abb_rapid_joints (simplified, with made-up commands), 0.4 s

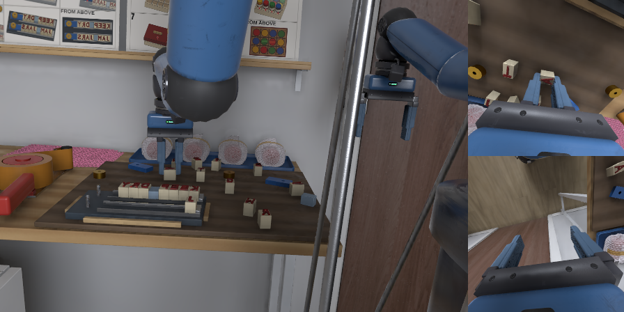R joints -14 27 85 0 -113 14, 571 -93 137, 0 0 -100, 0 100 0, 94. L joints 19 18 81 0 -99 -7, 524 368 34, 0 0 -100, -20 98 0, 25. Torso joints 773. Base. Camera -300 190 288, 97 4 -25, 6 -100 6
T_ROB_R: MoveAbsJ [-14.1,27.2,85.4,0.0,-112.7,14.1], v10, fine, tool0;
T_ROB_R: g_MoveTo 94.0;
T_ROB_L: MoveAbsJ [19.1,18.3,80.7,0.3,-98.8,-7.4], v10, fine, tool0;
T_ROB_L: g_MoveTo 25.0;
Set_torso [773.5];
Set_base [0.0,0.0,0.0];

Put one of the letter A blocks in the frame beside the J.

T_ROB_L: MoveAbsJ [19.1,18.6,86.7,0.3,-104.9,-6.9], v100, fine, tool0;
T_ROB_L: g_MoveTo 13.0;
Set_base [0.1,-0.1,0.0];
